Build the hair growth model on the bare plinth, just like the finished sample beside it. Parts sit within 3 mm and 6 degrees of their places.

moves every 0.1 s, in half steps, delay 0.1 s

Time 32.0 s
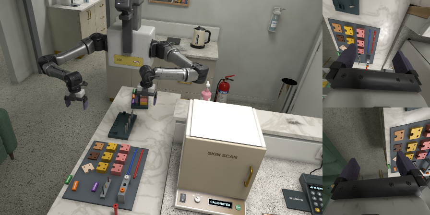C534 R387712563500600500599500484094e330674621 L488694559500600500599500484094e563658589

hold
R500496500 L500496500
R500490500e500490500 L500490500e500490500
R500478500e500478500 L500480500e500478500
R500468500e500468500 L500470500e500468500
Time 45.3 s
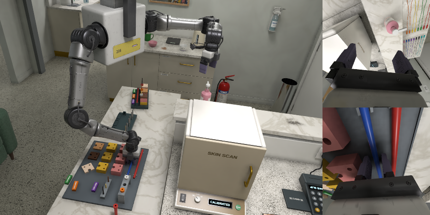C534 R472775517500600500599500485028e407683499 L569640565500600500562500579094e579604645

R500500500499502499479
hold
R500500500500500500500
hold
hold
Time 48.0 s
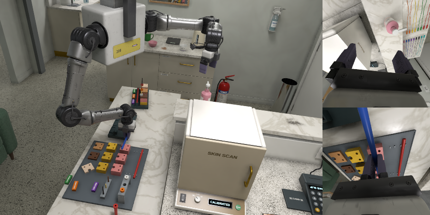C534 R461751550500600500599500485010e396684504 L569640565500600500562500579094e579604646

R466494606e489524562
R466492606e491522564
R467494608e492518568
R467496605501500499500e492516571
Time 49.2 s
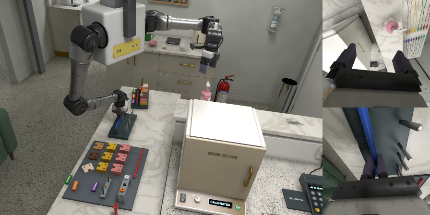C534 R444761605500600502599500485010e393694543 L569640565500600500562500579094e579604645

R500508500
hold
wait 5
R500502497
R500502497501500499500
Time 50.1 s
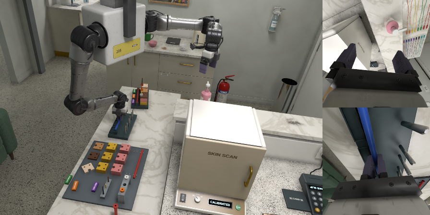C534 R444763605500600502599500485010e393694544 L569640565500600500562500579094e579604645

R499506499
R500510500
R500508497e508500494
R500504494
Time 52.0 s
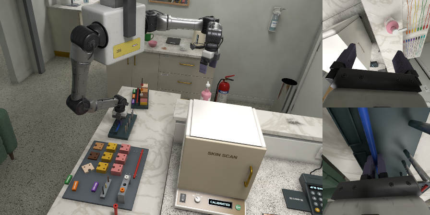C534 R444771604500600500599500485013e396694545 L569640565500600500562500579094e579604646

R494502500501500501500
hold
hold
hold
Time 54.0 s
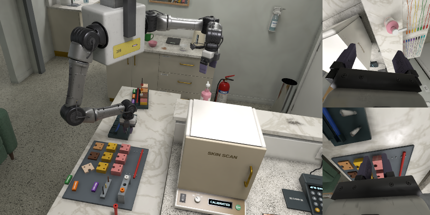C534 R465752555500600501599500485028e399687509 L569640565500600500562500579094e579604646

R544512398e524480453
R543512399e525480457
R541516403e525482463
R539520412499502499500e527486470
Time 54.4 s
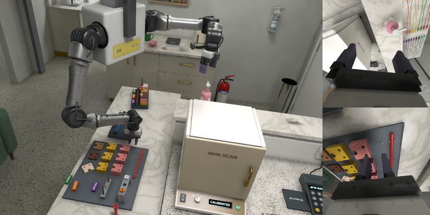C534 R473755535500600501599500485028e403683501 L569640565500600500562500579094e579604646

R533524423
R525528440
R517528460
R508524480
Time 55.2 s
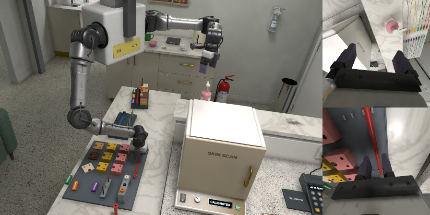C534 R482764516501600500599500484028e411682497 L569640565500600500562500579094e579604645

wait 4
R500506500
R500514500
R501526501500498500500
R501536501
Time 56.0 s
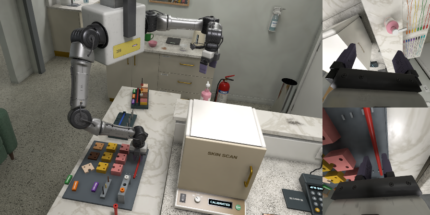C534 R482765516501600500599499484028e411682498 L569640565500600500562500579094e579604645

R501536501
R500530500
R500520500
R500512500
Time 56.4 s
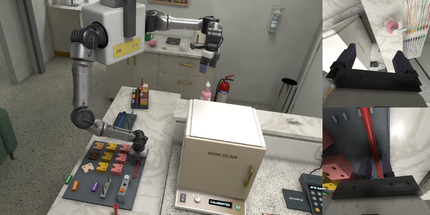C534 R482773516500600500599500485028e414684501 L569640565500600500562500579094e579604646

R500506500
hold
hold
R500500500500500500478
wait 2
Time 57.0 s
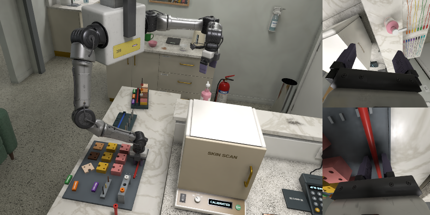C534 R482775516501600500599499485028e414685502 L569640565500600500562500579094e579604645

hold
hold
hold
hold
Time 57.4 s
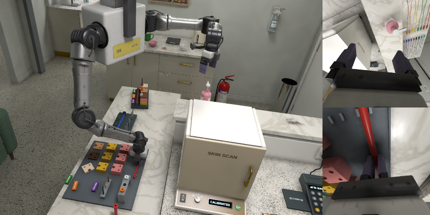C534 R482775516501600500599499485011e414685502 L569640565500600500562500579094e579604646

hold
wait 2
R500490500
R499478501
R496462507e486490480
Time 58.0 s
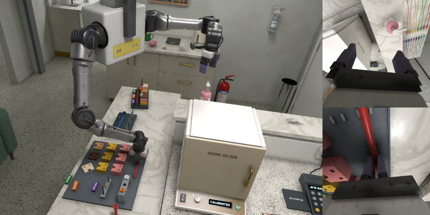C534 R482773516501600500599499485010e414684502 L569640565500600500562500579094e579604646

R492446517e480488478
R483438540e473492488
R472442563501500501500
R466454581
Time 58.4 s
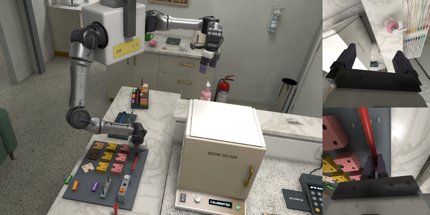C534 R479761522501600500599499485010e409682498 L569640565500600500562500579094e579604646

R463466590
R461476594
R460484595503500500500e478514534
R460486595e481514537
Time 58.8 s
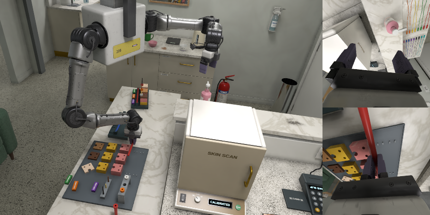C534 R471754541500600501599500485010e402685503 L569640565500600500562500579094e579604646

R459486594e481516543
R460488595e481518548
R461488594e482518553
R461488594e482516553
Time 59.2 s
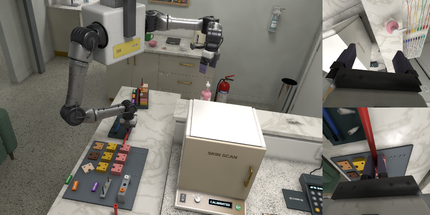C534 R462751562500600501599500485010e398688513 L569640565500600500562500579094e579604646

R460488595503500500500e482514555
R460488595e482512558
R459492594e484510560
R459500594e487508562
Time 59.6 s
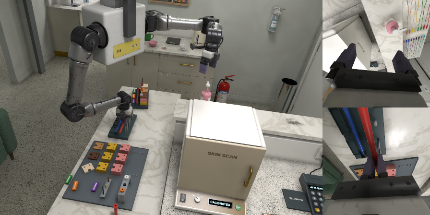C534 R453749583500600503599500485010e394691525 L569640565500600500562500579094e579604645

R461512588e488506561
R467526574e494506552
R477538555503500500500e499504541
R486544534e503502525
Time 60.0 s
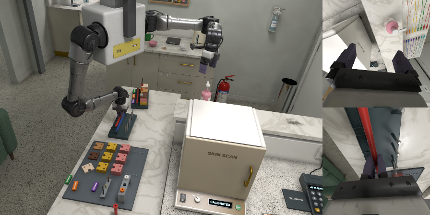C534 R445753601500600503599500485010e392693538 L569640565500600500562500579094e579604645

R493542516e506502517
R497530506e506502508
R499518501e503502503
R500508500e501500501
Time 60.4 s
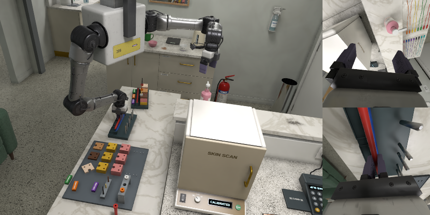C534 R444761605500600504599500485010e393693542 L569640565500600500562500579094e579604645

hold
hold
hold
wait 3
R500508500
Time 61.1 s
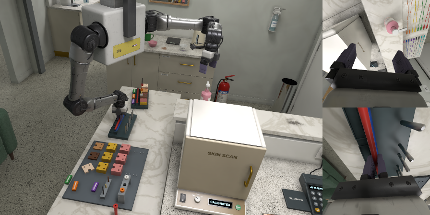C534 R444761605500600504599500485010e393693542 L569640565500600500562500579094e579604646

R501514499497500500500
R501516499
R501512501
R499508496
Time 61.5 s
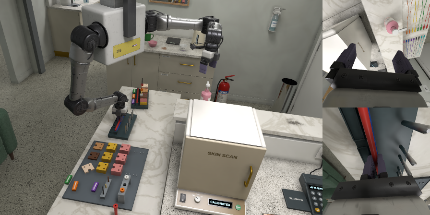C534 R444764604500600502599500485010e393694543 L569640565500600500562500579094e579604646

R499504493
R499506496
R500510500497500500500
R500512500
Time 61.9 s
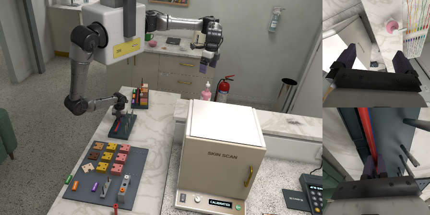C534 R444766604500600502599500485010e394694544 L569640565500600500562500579094e579604646

R500514500497500500500
R500508500497500500500
hold
hold
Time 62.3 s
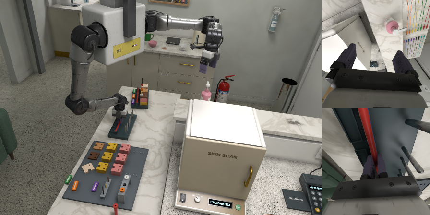C534 R444768604500600500599500485010e394694545 L569640565500600500562500579094e579604646

hold
hold
R500502500500500500510
R500502500500500500505
R500500500
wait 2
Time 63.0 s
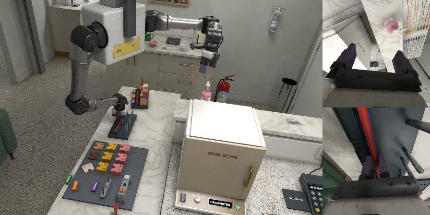C534 R444768604500600500599500485020e394694545 L569640565500600500562500579094e579604646

hold
hold
hold
R500492500e503502494
R500480500e500500492
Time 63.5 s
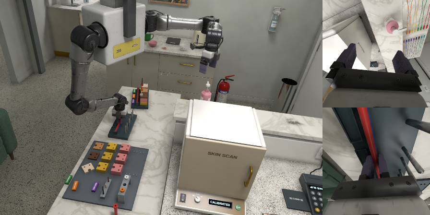C534 R444768604500600500599500485015e394694545 L569640565500600500562500579094e579604646

R500464494e491498489
R498448487e484496482
R497442463e480492463
R495444439e475488445
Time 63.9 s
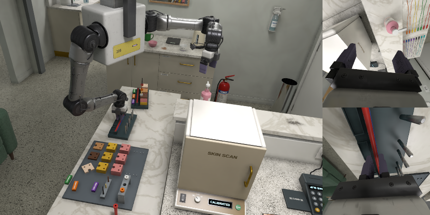C534 R443758602500600500599500485015e393693542 L569640565500600500562500579094e579604646

R492458417e474484430
R490476404499500501540e474480421
R492490400500500500540e475476420
R493498398500500500540e476470421
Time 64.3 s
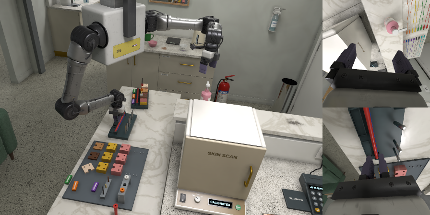C534 R442750583500600500599500485015e387690527 L569640565500600500562500579094e579604646

R490502398500500500540e479468424
R492508400500500500540e481464428
R492514403500500500535e484464434
R490520410e487466442
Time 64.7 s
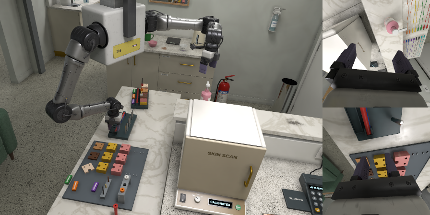C534 R440751561500600500599500485047e382683510 L569640565500600500562500579094e579604646

R492530422e492474456
R495538439e498482473
R498540462e503494489
R498536479e504502499
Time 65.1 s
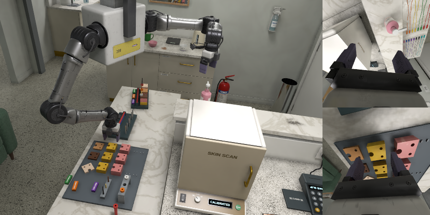C534 R439758545500600500599500485068e380677501 L569640565500600500562500579094e579604646

R498526490e506504503
R500516497
R500508500
hold
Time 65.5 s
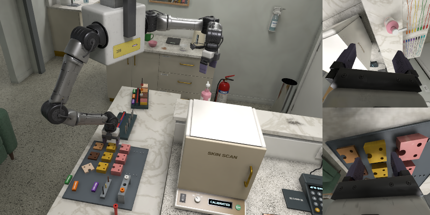C534 R438764544500600500599500485068e381677501 L569640565500600500562500579094e579604645

hold
R500500500
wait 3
R501508501
R501520501
R501530501
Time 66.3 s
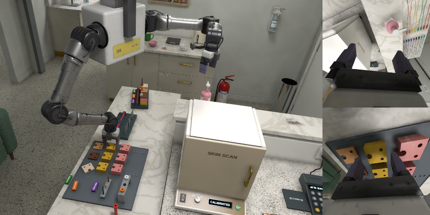C534 R438764544500600500599500485068e381678501 L569640565500600500562500579094e579604645

R500536500
R499530501
R500518503
R500508500
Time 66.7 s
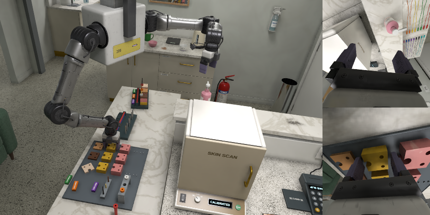C534 R438772544500600500599500485068e383680504 L569640565500600500562500579094e579604645

hold
hold
R500500500499500501477
hold
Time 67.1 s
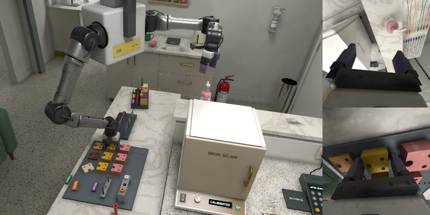C534 R438772544500600500599500485068e383680504 L569640565500600500562500579094e579604645

hold
hold
hold
hold
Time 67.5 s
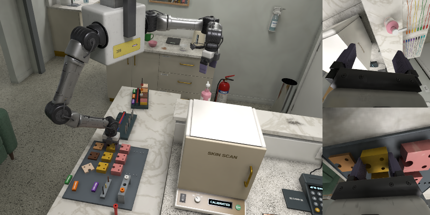C534 R439772544499600500599500485054e384681505 L569640565500600500562500579094e579604645

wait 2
R500490500
R501476501
R500456506e491488483
R503438514e490486482
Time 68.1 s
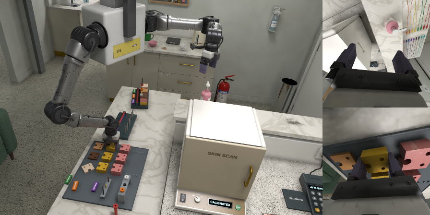C534 R439770544500600500599500485054e383680504 L569640565500600500562500579094e579604646

R509426534e493496496
R516424558e502508516
R522438580e512524537
R525454592e522536555
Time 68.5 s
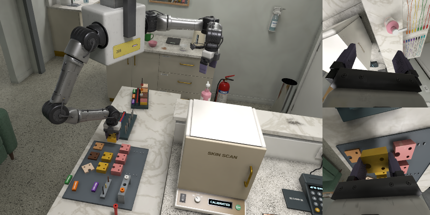C534 R440754551500600500599500485054e382679503 L569640565500600500562500579094e579604645

R528468600e529542568
R528478603e535540576
R528486603e536536580
R528486603e538532582
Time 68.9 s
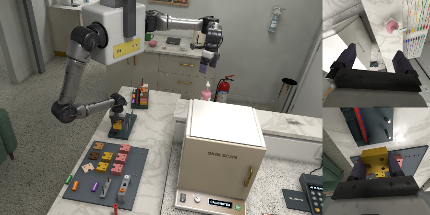C534 R446747573499600500599501485054e388687517 L569640565500600500562500579094e579604645

R528486603501500499500e538528584
R529486604e541522587
R528490603e542516589
R528492600e541510587
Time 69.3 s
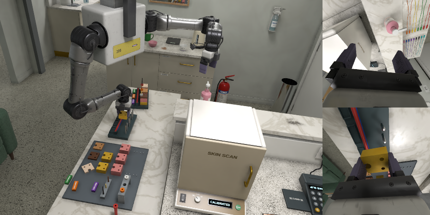C534 R452744596500600500599500485054e396694536 L569640565500600500562500579094e579604645

R524498593e538506579
R522506580e533502569
R516516558e526498551
R510522541e519498535
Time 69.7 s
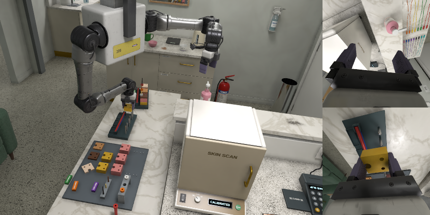C534 R458744616500600500599500485054e405695554 L569640565500600500562500579094e579604645

R504522521e510498518
R501518507e506500506
hold
hold
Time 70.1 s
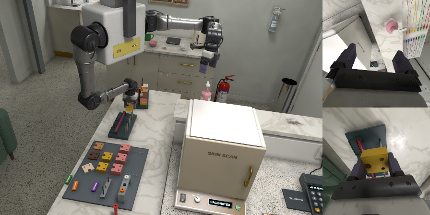C534 R459749622500600500599500485054e408695559 L569640565500600500562500579094e579604645

R500500500
hold
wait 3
R501506499
R501512499499500501500
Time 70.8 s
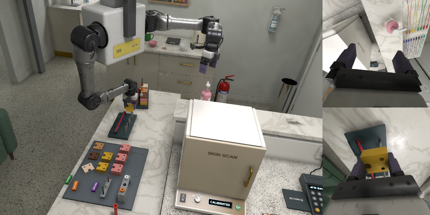C534 R459749622500600500599500485054e408695559 L569640565500600500562500579094e579604646

R500516500
R500518500
R500528500
R500538500
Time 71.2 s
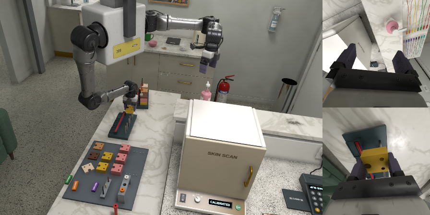C534 R459754621499600499599500485054e408695560 L569640565500600500562500579094e579604646

R500546500
R500550500e514500503
R500546500
R500536500
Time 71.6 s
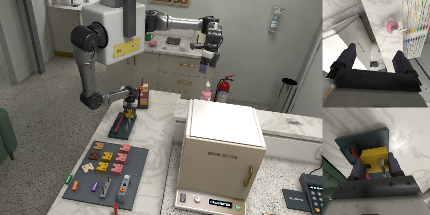C534 R460764621500600499599500485054e410695560 L569640565500600500562500579094e579604645

R500524500
R500514500
R500506500
hold
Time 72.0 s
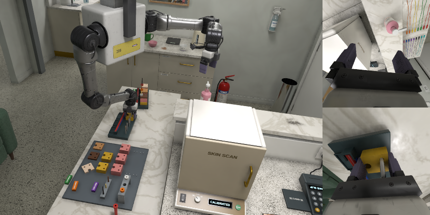C534 R460768621500600499599500485054e412694562 L569640565500600500562500579094e579604645

hold
hold
hold
R500502500500500500510
R500502500500500500507
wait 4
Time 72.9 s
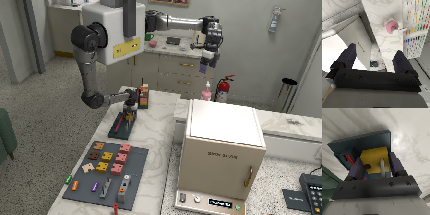C534 R459769621500600499599500485061e412694562 L569640565500600500562500579094e579604646

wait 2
R500490500
R500476500
R497458497e490502487
R497440489e486502480
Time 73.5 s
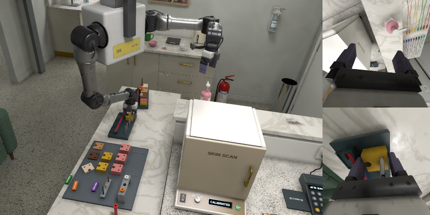C534 R460766621500600500599500485061e411695561 L569640565500600500562500579094e579604646

R493432465e476504462
R485432441e465504444
R478452417e461502428
R476472404497500500507e459496418
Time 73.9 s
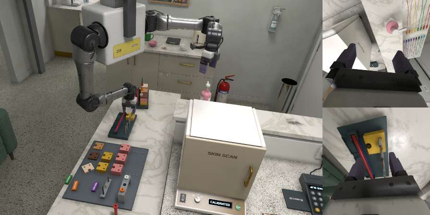C534 R457750612500600500599500485061e403695549 L569640565500600500562500579094e579604646

R476490396e459492413
R476502393500500500500e459486410
R473508393e461480411
R473508396e461474414
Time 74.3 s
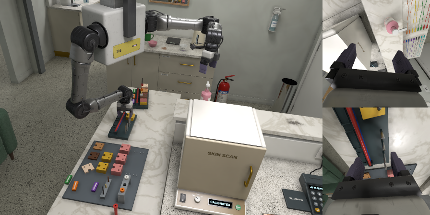C534 R452748593500600499599500485068e396694534 L569640565500600500562500579094e579604646

R475508397e462470418
R475508397e464466420
R475508397e465462421
R475510397e467456425
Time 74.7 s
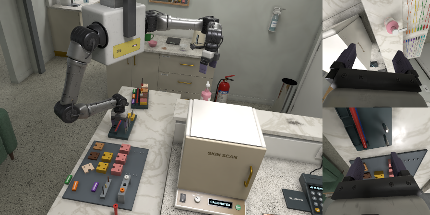C534 R446750567500600499599500485068e386685511 L569640565500600500562500579094e579604646

R473510396e468452430
R475510397e470450434
R475512400e474452438
R476518401e478454445
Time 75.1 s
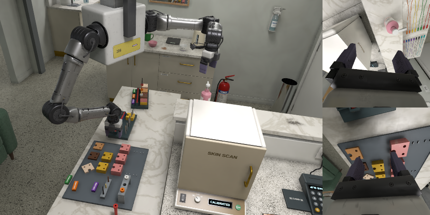C534 R441752547500600500599500485068e381677500 L569640565500600500562500579094e579604646

R479524413e483462458
R481530428e488472472
R488534449e497486486
R493534468e501496496
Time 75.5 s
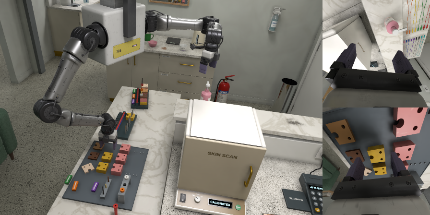C534 R436757528500600500599500485068e378668490 L569640565500600500562500579094e579604646

R496528484e504502501
R497520494
R500510500
hold
